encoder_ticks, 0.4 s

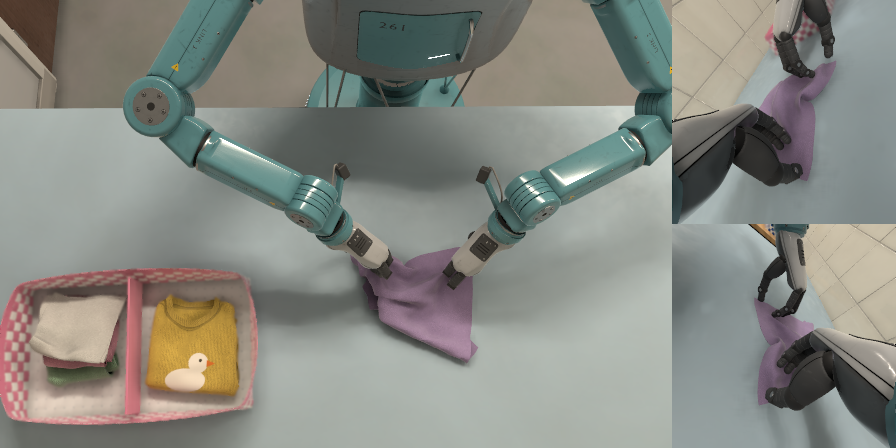R joints 77 40 -86 104 63 -48 14, 505 -80 813, -1 1 -100, 58 81 0, 35, tips 15 22 124, 21 72 125, 4 72 125. L joints 66 40 -75 106 47 -56 29, 513 96 799, -1 -1 -100, -77 64 0, 35, tips 15 -22 124, 21 -72 126, 4 -72 125. Torso joints 244. Base. Camera 741 -132 2042, -23 0 -97, -1 100 0
2929,2504,1073,3234,2762,1504,2203,35,15,22,124,21,72,125,4,72,125,2802,2503,1196,3259,2588,1414,2374,35,15,-22,124,21,-72,126,4,-72,125,244,0,0,2048

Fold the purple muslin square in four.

2912,2499,1069,3221,2751,1519,2197,35,15,21,124,21,72,125,4,72,125,2800,2503,1196,3257,2586,1416,2374,34,15,-22,124,21,-71,126,4,-72,125,244,0,0,2048
